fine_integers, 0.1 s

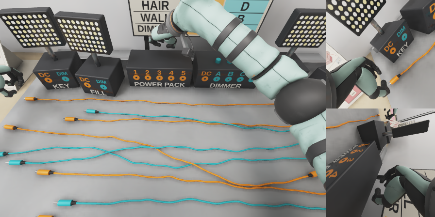R 737 -3 916, 54 -17 -83, 28 96 -1, 8, tips 14 24 90, 15 55 91, 5 36 63. L 596 461 847, 0 0 -100, -100 -2 0, 10, tips 14 -23 90, 15 -55 92, 5 -37 63. Base. Head 0 34. Camera 243 2 1206, 61 0 -79, 0 -100 0
73709,-293,91622,3617,25216,-1213,840,1436,2445,9044,1484,5450,9131,526,3641,6277,59645,46079,84734,22378,-21973,6,1048,1439,-2285,9017,1479,-5533,9162,535,-3652,6269,0,0,0,-18,5922

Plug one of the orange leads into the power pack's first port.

73968,-89,91460,3638,25105,-1182,839,1435,2477,9082,1482,5455,9127,525,3642,6288,59636,45959,84449,22400,-22000,3,1045,1444,-2268,9018,1476,-5544,9168,482,-3664,6239,8,-5,1,-47,5895
